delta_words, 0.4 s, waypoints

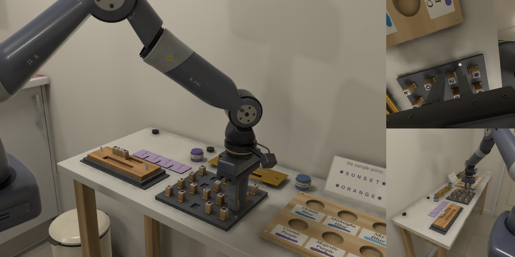R 106 459 737, 0 100 0, -61 0 -79, 26. Camera 493, 0 36 93, 100 -1 0

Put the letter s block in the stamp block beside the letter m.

R left 1 tipaway 0 close 19
